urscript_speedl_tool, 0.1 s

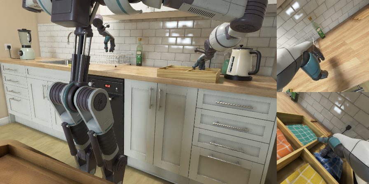R 478 189 1342, 2 99 13, 15 -13 98, 0, tips 73 103 113, 24 68 156, 9 54 93. L -248 45 1575, -1 100 0, -47 0 -88, 45, tips 21 -25 153, 30 -91 155, 6 -90 154. Base. Camera 1128, 1 25 97, 100 -3 0

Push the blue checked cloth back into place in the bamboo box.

speedl(in_tool([-0.012, 0.036, 0.005, 0.00, 0.00, 0.00]), a=5) # right
rq_move(255) # right
set_thumb([0.007, 0.011, 0.008]) # right
set_index([0.000, 0.000, 0.000]) # right
set_middle([0.000, 0.000, 0.000]) # right
speedl(in_tool([0.000, 0.000, 0.000, 0.00, 0.00, 0.00]), a=5) # left
rq_move(158) # left
set_thumb([0.000, 0.000, 0.000]) # left
set_index([0.000, 0.000, 0.000]) # left
set_middle([0.000, 0.000, 0.000]) # left
set_base([0.000, 0.000, 0.00])
